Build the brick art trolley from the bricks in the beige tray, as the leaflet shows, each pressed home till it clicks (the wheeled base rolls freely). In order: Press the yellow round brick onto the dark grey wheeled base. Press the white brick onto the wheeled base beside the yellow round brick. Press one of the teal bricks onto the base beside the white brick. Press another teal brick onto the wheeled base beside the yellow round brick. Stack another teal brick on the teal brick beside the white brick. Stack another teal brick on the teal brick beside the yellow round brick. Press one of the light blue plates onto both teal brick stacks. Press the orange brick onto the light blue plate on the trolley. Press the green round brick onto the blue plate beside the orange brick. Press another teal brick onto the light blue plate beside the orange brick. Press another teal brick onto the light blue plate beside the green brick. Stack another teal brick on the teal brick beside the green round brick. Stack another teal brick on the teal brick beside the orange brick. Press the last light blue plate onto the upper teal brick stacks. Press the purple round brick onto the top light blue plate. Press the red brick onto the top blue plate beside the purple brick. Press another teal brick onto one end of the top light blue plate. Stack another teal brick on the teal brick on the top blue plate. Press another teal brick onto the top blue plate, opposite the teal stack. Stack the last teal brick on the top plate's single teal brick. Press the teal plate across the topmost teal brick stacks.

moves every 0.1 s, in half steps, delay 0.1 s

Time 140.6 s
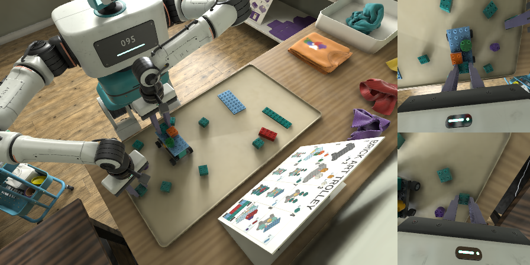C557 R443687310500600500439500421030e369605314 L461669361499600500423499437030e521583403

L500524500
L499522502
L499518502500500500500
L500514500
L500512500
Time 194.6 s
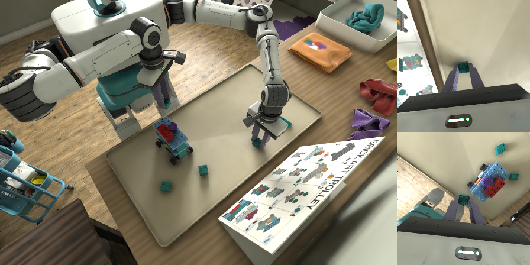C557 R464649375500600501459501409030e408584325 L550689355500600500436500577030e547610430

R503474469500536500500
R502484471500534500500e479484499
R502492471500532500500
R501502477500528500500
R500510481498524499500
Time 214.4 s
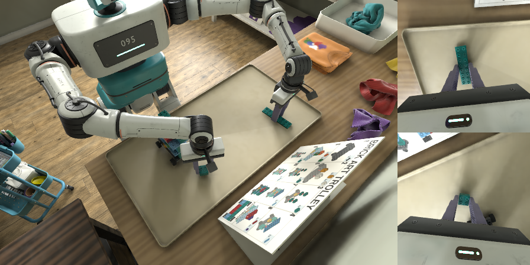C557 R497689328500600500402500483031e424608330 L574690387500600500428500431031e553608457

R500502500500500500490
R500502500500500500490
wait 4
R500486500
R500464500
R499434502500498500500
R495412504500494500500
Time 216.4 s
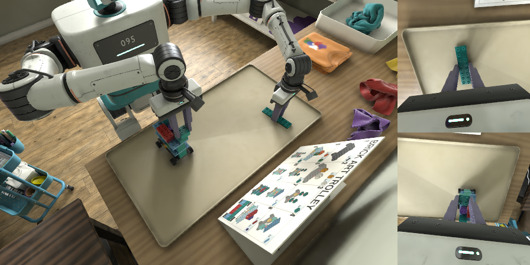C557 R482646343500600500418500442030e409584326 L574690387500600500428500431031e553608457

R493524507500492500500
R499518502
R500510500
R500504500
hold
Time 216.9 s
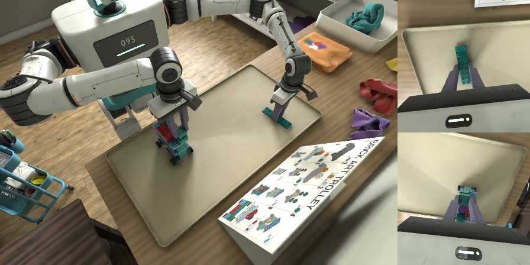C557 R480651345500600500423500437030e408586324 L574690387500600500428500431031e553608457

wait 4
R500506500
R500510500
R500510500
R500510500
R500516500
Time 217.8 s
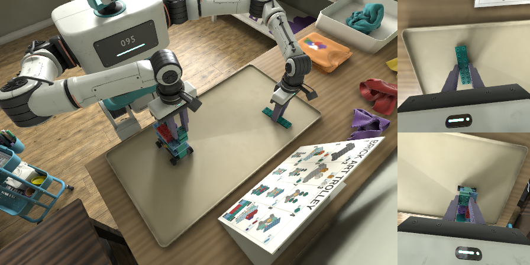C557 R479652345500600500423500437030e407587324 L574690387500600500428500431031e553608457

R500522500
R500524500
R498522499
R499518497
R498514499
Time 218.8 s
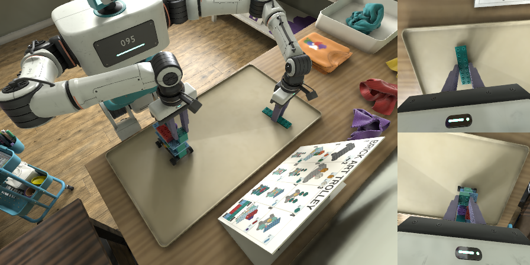C557 R480654345500600499423500437030e408588324 L574690387500600500428500431031e553608457

hold
R498502499500500500500
hold
hold
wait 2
R503494499 L498486499
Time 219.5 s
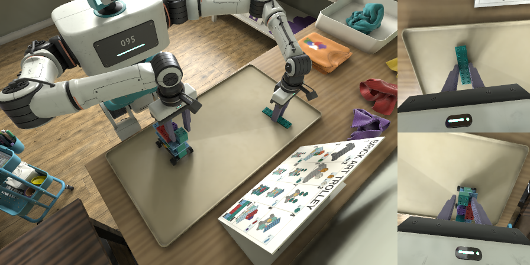C557 R479654345500600499423500437048e408588324 L574690387500600500428500431031e553608457

R501488498 L494468498
R498480499 L472444492
R497474498 L447428486500502500500
R494472491 L431426482
R489474484 L420434478e496468491
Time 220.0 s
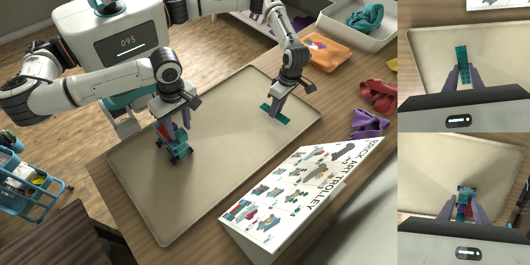C557 R479650345500600499422500437048e407586324 L568678385501600500427500431031e552605459

R481478474 L412442475501502503500e496468481
R473482464 L409446476502504501500e494472475
R467488458e463494488 L409450476e493476470
R465492454 L407452475499502502500e492474464
R465496454 L406456473499502502500e490472460
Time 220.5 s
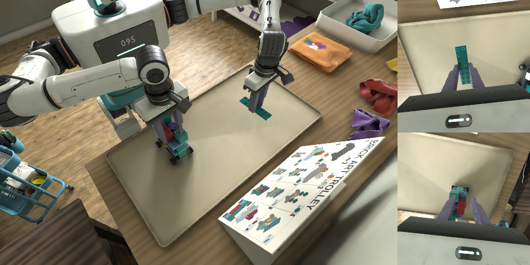C557 R473644337500600500423500437048e400584322 L544662379501600500426501433031e551597453

R465500454 L404458472e486474451
R465502454 L404460472501504503500e483470449
R465504454 L403462474
R466506453 L402464471500502500500
R466506453500500500500 L402468471500502500500
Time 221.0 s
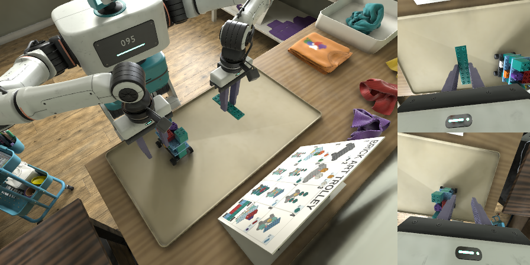C557 R464644324500600500423500437048e389585318 L517650371500600500425500434031e547588440

R467506455 L402470471
R467506458 L403474474499502502500e459470441
R471506463 L409482476499504502500e459472448
R477506469 L420490478
R483504475 L438502482
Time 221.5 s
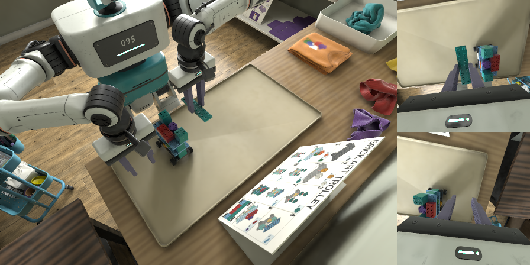C557 R455645312500600500423500437048e380588316 L490643363501600500423501436031e536580422

R486504481 L456512487
R490502489 L477516492499502502500
R495500492 L492516497
R498500496
L500502500
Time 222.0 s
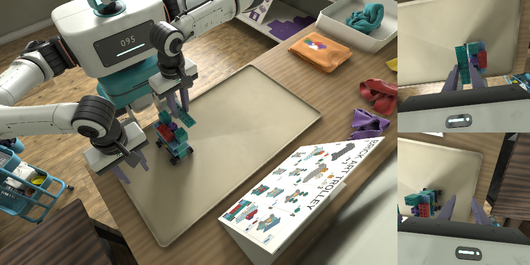C557 R451646307500600500423500437048e377590316 L480645360500600500422500437031e531580415

hold
hold
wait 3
L492502495
L484502488
L477504481
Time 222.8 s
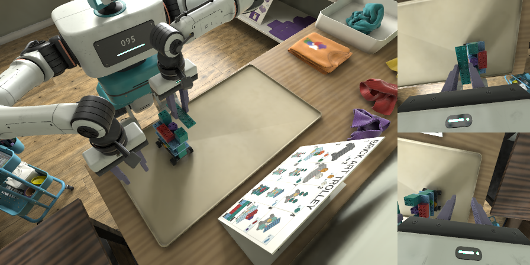C557 R451646307500600500423500437048e377590316 L479646360500600500422500437031e531581415

L472506477
L473508478
L479510484
L491508492
L499506497
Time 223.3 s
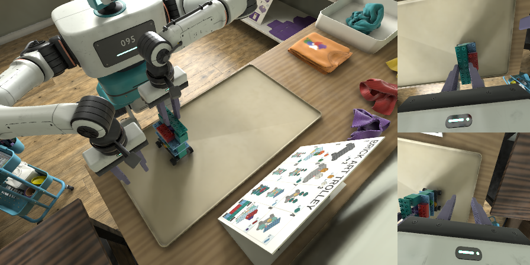C557 R451646307500600500423500437048e377590316 L472647355500600500422500437031e525581408

L500506500
L499508502
L500516500
L500526500e501504498
L500530500
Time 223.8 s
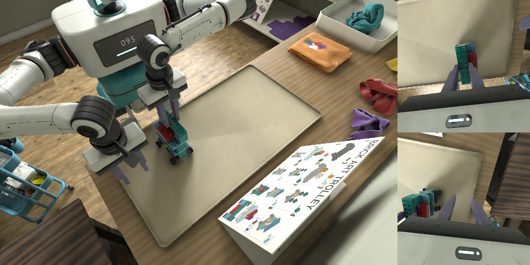C557 R451646307500600500423500437048e377590316 L472649354500600500422500437031e525582408

L500528500
L499524502
L497518501
hold
hold
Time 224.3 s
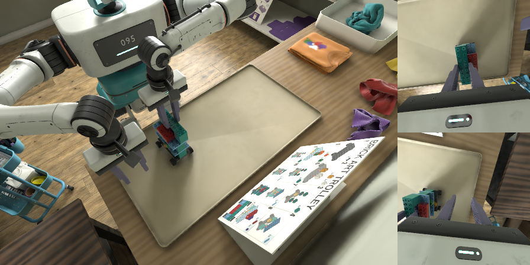C557 R451646308500600500423500437048e377590316 L472650354500600499423500437031e525581408

L497508501502500501517
L499502502
hold
hold
hold
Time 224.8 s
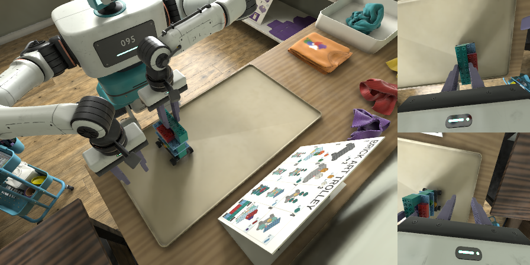C557 R451646307500600500423500437048e377590316 L472650354500600499423500437039e525581408

hold
hold
hold
L500484500
L502468501500500500540
L514458509500500500540
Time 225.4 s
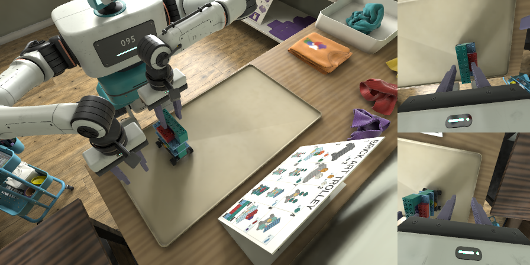C557 R451646307500600500423500437048e377590316 L472648355500600500423500437048e525581408

L530456519501500498540
L553462536500500500540
L572474548500500500534
L581488556e553502574
L579498555e547506575
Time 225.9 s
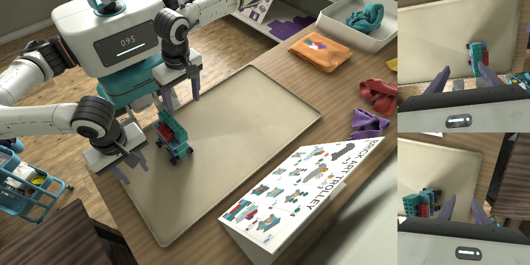C557 R451646307500600500423500437048e377590316 L485638363500600499423499437090e533579418

L570502547
L558504539
L540504527
L523504517
L510502506
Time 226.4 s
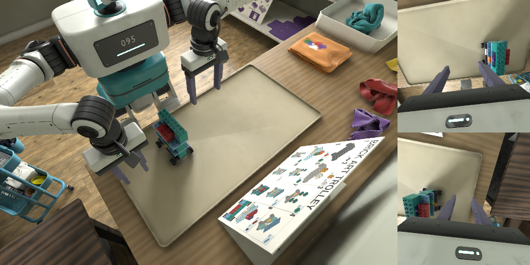C557 R451646307500600500423500437048e377590316 L501639374500600499422499437090e543582435

hold
hold
hold
hold
hold
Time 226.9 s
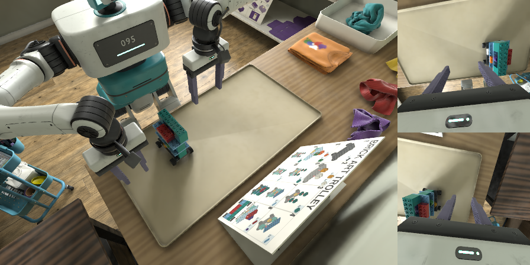C557 R451646307500600500423500437048e377590316 L502639375500600500423500437090e543582436

hold
hold
hold
hold
hold
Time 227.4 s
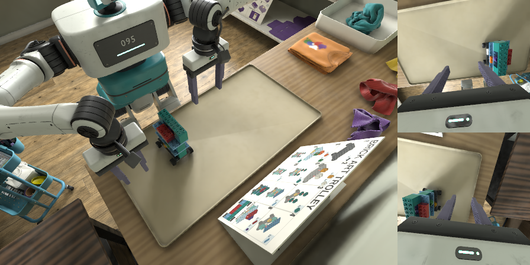C557 R451646307500600500423500437048e377590316 L502639375500600500423500437090e543582436

done
